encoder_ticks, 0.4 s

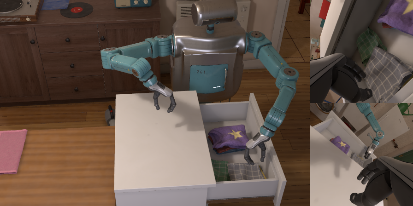R joints 113 63 -81 100 114 -73 -39, 510 -260 338, 17 -4 -98, 27 96 0, 35, tips 15 22 124, 21 72 126, 4 72 125. L joints 94 23 -85 55 98 -59 -68, 685 148 156, 35 19 -92, -6 98 18, 30, tips 15 -25 125, 21 -70 125, 4 -69 125. Torso joints 241. Base. Camera 1958 -341 1600, -76 2 -65, 4 100 -2
3339,2770,1125,3187,3347,1213,1605,35,15,22,124,21,72,126,4,72,125,3122,2314,1078,2674,3166,1379,1275,30,15,-25,125,21,-70,125,4,-69,125,241,0,0,2048

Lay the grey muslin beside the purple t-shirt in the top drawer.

3339,2770,1125,3187,3347,1213,1605,35,15,22,125,21,72,125,4,72,125,3124,2317,1082,2678,3167,1378,1277,30,15,-25,125,21,-70,125,4,-70,125,241,0,0,2048
